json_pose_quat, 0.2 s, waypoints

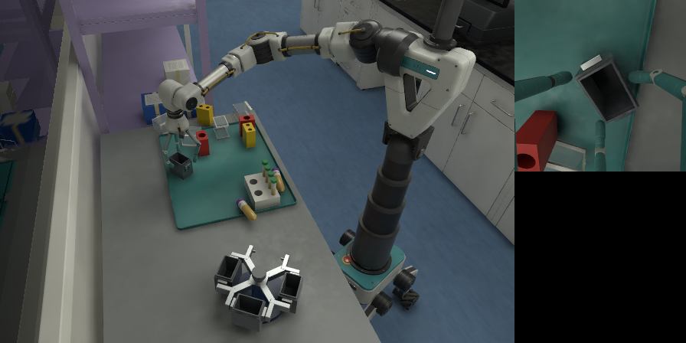R 522 -615 68, 1 0 -100, 64 -77 1, 85, tips 0 -49 199, 42 25 199, -42 24 199. Base. Camera 1092 459 1054, -50 -56 -66, -75 66 1
{"arm": {"position": [0.522, -0.615, 0.068], "rotation": [0.002, 0.940, 0.340, 0.002], "gripper": 0.085, "thumb": [0.000, -0.049, 0.199], "index": [0.042, 0.025, 0.199], "middle": [-0.042, 0.024, 0.199]}, "base": [0.000, 0.000, 0.000]}

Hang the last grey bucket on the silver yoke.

{"arm": {"gripper": 0.077, "thumb": [0.000, -0.044, 0.199], "index": [0.038, 0.022, 0.199], "middle": [-0.038, 0.022, 0.199]}}
